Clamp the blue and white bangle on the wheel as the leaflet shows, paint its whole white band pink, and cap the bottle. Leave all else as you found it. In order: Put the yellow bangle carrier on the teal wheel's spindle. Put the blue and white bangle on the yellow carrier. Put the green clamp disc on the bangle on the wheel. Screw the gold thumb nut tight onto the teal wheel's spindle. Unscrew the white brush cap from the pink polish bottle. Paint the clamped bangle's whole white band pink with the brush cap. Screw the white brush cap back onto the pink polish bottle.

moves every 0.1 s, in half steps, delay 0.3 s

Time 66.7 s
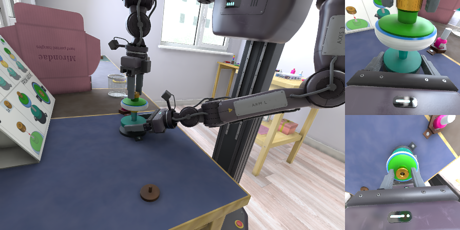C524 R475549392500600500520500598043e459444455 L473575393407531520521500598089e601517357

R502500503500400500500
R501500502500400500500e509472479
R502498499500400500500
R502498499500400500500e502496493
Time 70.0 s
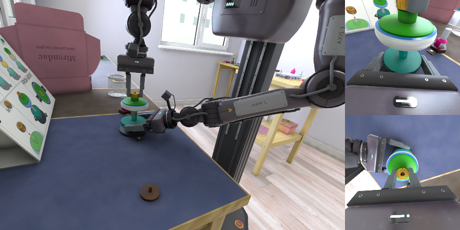C524 R475549392500600499400500493030e459441454 L473575393407531520522500598089e601517357

R503498500500604500500
R503498500500604500500
R503498500500604500500
R503498500500604500500e502516499
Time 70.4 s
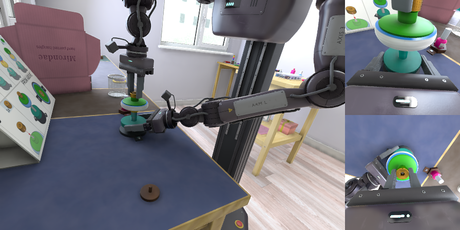C524 R475549392500600500426500567030e458446456 L473575393407531520522500598089e601517357

R503498500500606500500 Le496500501
R503498500500604500500
R503498500500604500500e501516502
R503498500500604500500e501498494
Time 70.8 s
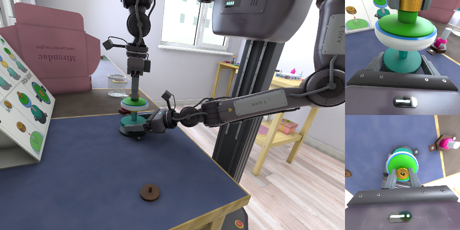C524 R475549392499600500496500600030e458451458 L473575393407531520522500598090e601517357

R503498500500604500500
R503498500500604500500e500500497
R503498500500606500500e499490496
R503498500500604500500
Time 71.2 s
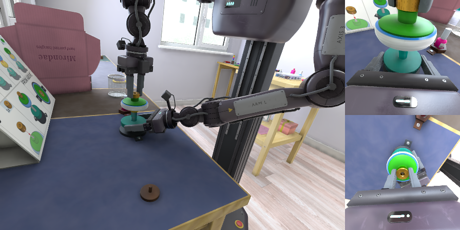C524 R475549392500600501569500572030e458454458 L473575393407531520521500598089e601517357

R503498500500602500500e501500494
R503498500500586500500
R501498502500566500500e500500500
R502498503500538500500
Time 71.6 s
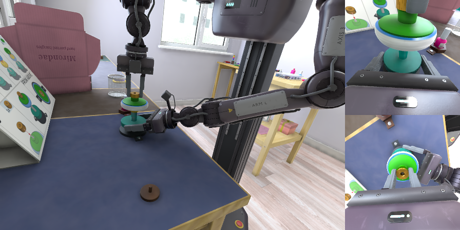C524 R475549392500600501600500502031e458454458 L473575393407531521522500597089e601518357

R502498503500514500500
hold
hold
hold
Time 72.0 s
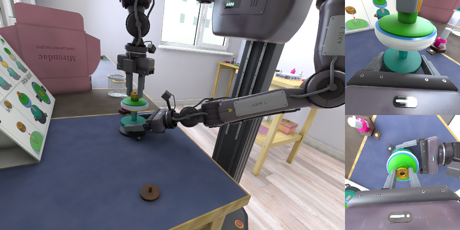C524 R475549392500600501593500464030e458453458 L473575393407531521522500598089e601517357

hold
R502498503
hold
hold
R502498503500502500516
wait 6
